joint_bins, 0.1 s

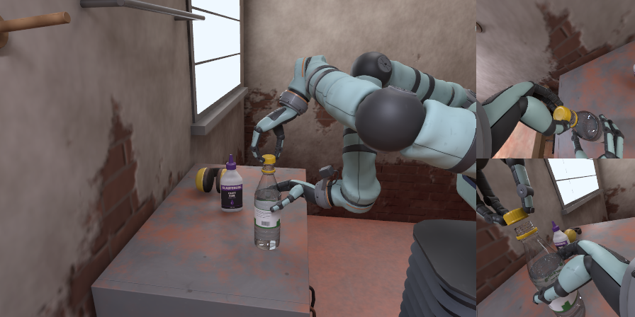R joints 128 9 -126 102 -157 102 15, 544 10 1021, 88 32 -36, 34 -94 0, 71, tips 13 -2 105, 18 81 105, 3 81 105. L joints 110 29 -72 80 118 -134 151, 551 13 1133, 0 0 -100, -83 -56 0, 25, tips 12 -19 105, 21 -55 106, 6 -57 105. Torso joints 253. Camera 488 734 1383, 17 -93 -33, -98 -18 -1

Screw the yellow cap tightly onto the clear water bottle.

128 128 128 128 128 128 128 223 128 128 128 128 128 128 128 128 128 128 128 128 129 128 128 129 32 128 128 128 128 128 128 128 128 128 128
